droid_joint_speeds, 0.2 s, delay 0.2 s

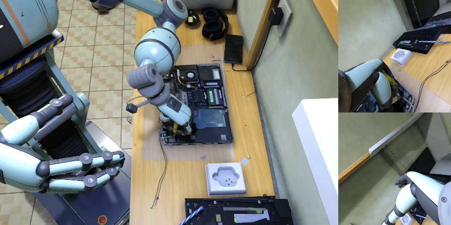R joints 63 36 -30 127 -118 72 -74, 505 -37 492, 7 94 -32, 99 -10 -8, 96, tips 15 -12 123, 21 106 124, 4 106 125, -13 107 122. L joints 31 50 -54 131 18 -97 81, 448 223 77, 0 -1 -100, -93 -37 1, 0, tips 18 -35 105, 19 -56 107, 7 -44 63, -10 -42 56. Torso joints 488. Camera 707 -103 814, -36 41 -84, 74 67 1

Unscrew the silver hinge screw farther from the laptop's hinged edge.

[0.00, 0.00, 0.00, -0.01, 0.00, -0.01, -0.01, 0.00, 0.000, 0.000, 0.000, 0.000, 0.000, 0.000, 0.000, 0.000, 0.000, 0.000, 0.000, 0.000, -0.32, 0.21, -0.02, 0.26, -0.50, 0.32, 0.38, 1.00, 0.000, 0.000, 0.000, 0.000, 0.000, 0.000, 0.000, 0.000, 0.000, 0.000, 0.000, 0.000, 0.000]
